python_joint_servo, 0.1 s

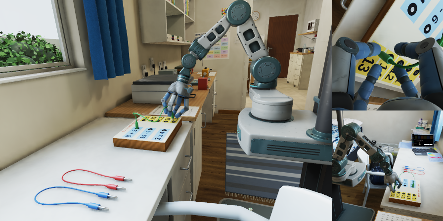R joints 84 -87 20 119 -16 22 15, 485 -58 844, 28 27 -92, 96 -10 27, 38, tips 0 -29 157, 29 0 158, 0 28 157, -29 0 158. Torso joints 529. Base. Camera 199 800 1140, 33 -90 -30, -94 -33 -5
arm.servo_j([1.474, -1.518, 0.348, 2.081, -0.286, 0.386, 0.255])
arm.gripper.move(0.038)
arm.move_thumb(0.000, -0.029, 0.157)
arm.move_index(0.029, 0.000, 0.158)
arm.move_middle(0.000, 0.028, 0.157)
arm.move_ring(-0.029, 0.000, 0.158)
torso.move(0.529)
base.move(0.000, 0.000, 0.000)

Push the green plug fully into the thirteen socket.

arm.servo_j([1.469, -1.516, 0.350, 2.077, -0.283, 0.393, 0.258])
arm.move_thumb(0.000, -0.030, 0.158)
arm.move_ring(-0.028, 0.000, 0.157)
